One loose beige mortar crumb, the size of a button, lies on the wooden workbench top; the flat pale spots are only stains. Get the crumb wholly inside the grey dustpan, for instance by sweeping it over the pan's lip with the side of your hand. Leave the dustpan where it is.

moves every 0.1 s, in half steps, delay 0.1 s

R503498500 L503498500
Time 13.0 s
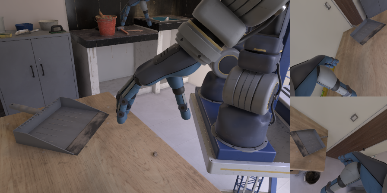C528 R491534458500600500400500506081t513490603i518589604m503590605r489590602e598478450 L503550323500600500600500493081t513510603i518411604m503411605r489410602e573476381

Lm500501500
Li498500500m500516499r500509501
Li496500500m500537488r500536496
Li496500500m501546468r502553473
Li497500500m502534464r502543457
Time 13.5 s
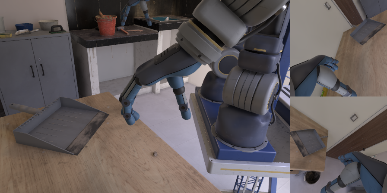C528 R491534458500600500400500506081t513490603i518589604m503590605r489590602e598478450 L503550323500600500600500493073t513510603i515411604m503440598r489436601e573476381

Lm501515474r502519463
hold
Lm500501494r500501494
Lm500500496r500499496
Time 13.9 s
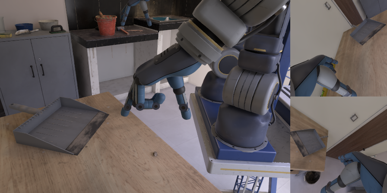C528 R491534458500600500400500506081t513490603i518589604m503590605r489590602e598478450 L503550323500600500600500493061t513511603i513411604m505464566r491467559e573476381

hold
hold
hold
Le509500494
hold
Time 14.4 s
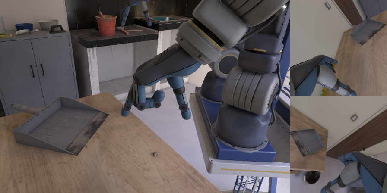C528 R491534458500600500400500506081t513490603i518589604m503590605r489590602e598478450 L503550323500600500600500493061t513511603i513411604m505463563r491466556e573476381

hold
Le509500494
L501498504t500494501i500506501
L503496520500504500500t500490499i500511497
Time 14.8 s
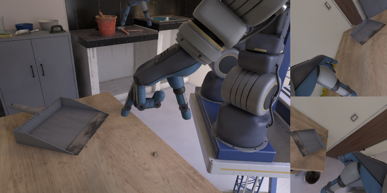C528 R491534458500600500400500506081t513490603i518589604m503590605r489590602e598478450 L503550323500600500600500494061t513511603i513411604m505463563r491466556e575476380

L507492535500506500500t500488494i500515490
L507490555500510500500t500487488i500513487
L508486571500510500500t500489488i500510490e555506522
L511484582500510500500t501489492i501510496e565508526
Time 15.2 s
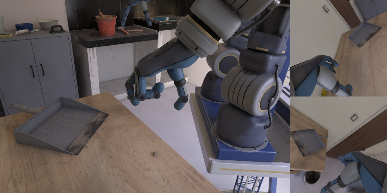C528 R491534458500600500400500506081t513490603i518589604m503590605r489590602e598478450 L504549331500600500599500489037t513496598i513429596m505463563r491466556e580476382

L510484591500512500500t501489496i501508499e563510530
L510484593500512500500t501493499e558512530
L510484591501512501500t500497500e553514529
L509484584501512501500
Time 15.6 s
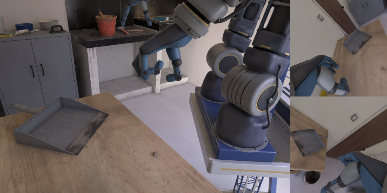C528 R491534458500600500400500506081t513490603i518589604m503590605r489590602e598478450 L506546350500600499598500481019t514483590i514439591m505463563r491466556e593478388

L509486575500512500500
L509488564500512500500t499502500i500501500
L508490554501510499500t500498499i501505499m500500499r500500499e527510499
L505492540503508500500t500498500i500501500m501500500e520506497
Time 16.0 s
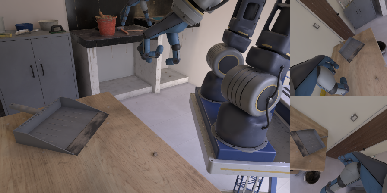C528 R491534458500600500400500506081t513490603i518589604m503590605r489590602e598478450 L507543366500600499596500472019t513483591i514440591m505463563r491466556e602481393

L504494527501506501500t500497499i500502499m500500499
L503496514t500499500i499498500m500500501
hold
hold
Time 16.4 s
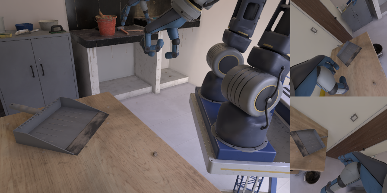C528 R491534458500600500400500506081t513490603i518589604m503590605r489590602e598478450 L508542372500600500595500468015t513480590i514442591m505463562r491466555e605482393

hold
hold
hold
L503498500
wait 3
R501502499 L501500499
R501508499e500510500 L501508499e500510500
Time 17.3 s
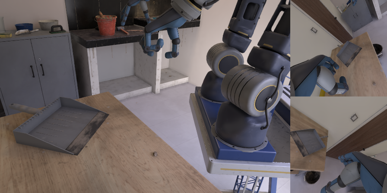C528 R491534458500600500400500506081t513490603i518589604m503590605r489590602e598478450 L508542372500600500595500468016t513480590i514441591m505463563r491466555e605482393

R503518500e500520500 L503518500e501520499
R501526501e500530500 L503528500e501530499
R501534501e500536500 L503534500e500536500
R503544500e500540500 L503544500e499540499
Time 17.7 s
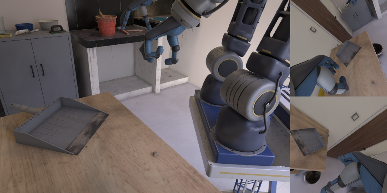C528 R491539458500600500400500506081t513490603i518589604m503590605r489590602e597482450 L508547372500600500595500468016t513480590i514441591m505463563r491466555e605486392

R503548500e500540500 L503548500e499540499
R501546499e500540500 L500546500e499540499
R501542499e500542500 L500542500e499542499
R503542500e500542500 L503542500e500542500
